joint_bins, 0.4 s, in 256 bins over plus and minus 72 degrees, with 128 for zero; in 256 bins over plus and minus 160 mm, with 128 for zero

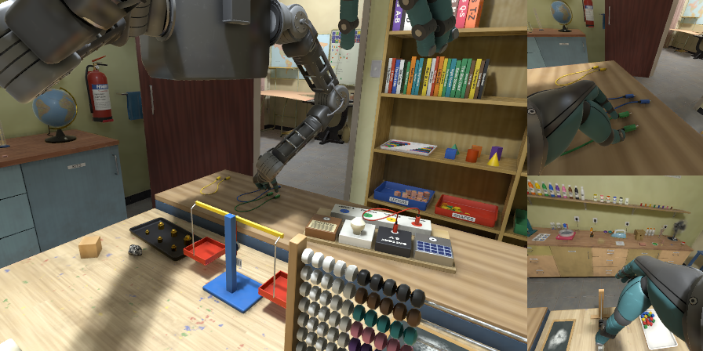R joints 59 46 -36 105 -123 82 -120, 616 -205 565, 10 44 -89, 98 -19 1, 96, tips 15 -12 123, 21 106 124, 4 106 125, -13 107 122. L joints 5 50 -98 109 -139 90 98, -79 318 58, -3 59 -80, 100 4 -1, 13, tips 15 -27 124, 15 -66 125, 7 -44 74, -10 -40 66. Torso joints 571. Base. Camera 801 -549 539, -69 64 -33, 68 74 2

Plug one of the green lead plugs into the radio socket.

128 128 128 128 128 128 128 255 128 128 128 128 128 128 128 128 128 128 128 128 126 129 128 117 127 117 122 34 128 128 128 128 128 128 128 128 128 128 128 128 128 128 128 128
